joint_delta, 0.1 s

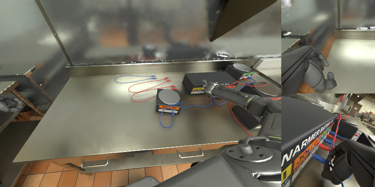R joints 31 79 -54 76 32 -67 128, 429 -693 21, 29 -22 -93, -26 -95 14, 0, tips 14 31 91, 16 46 93, 5 36 62, -8 34 56, -18 33 50. L joints 117 79 -121 103 86 -37 57, 561 361 209, 20 -50 -84, -94 -34 -2, 8, tips 15 -25 90, 15 -54 91, 5 -36 62, -8 -34 55, -18 -33 50. Torso joints 788. Base. Head -20 45. Camera 129 -28 561, 66 -24 -71, -34 -94 0

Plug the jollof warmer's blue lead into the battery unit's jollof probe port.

R500499500499500500499500t502510494i502490493m500500497r500500498l501500498 L500500500500500500500501t500500500i500500500m499500500l500500500 B500500500 E501500
